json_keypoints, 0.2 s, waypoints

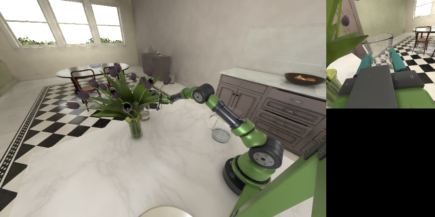R 708 110 1119, 75 66 6, 66 -75 3, 57. Camera 49 443 1481, 64 -53 -55, -64 -77 0
{"arm": {"points": [617.6, 30.9, 1111.7, 682.4, 138.8, 1118.2, 732.9, 81.0, 1120.5]}}

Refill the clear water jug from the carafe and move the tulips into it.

{"arm": {"points": [617.5, 30.7, 1112.7, 685.7, 135.0, 1119.1, 730.4, 83.3, 1120.7]}}
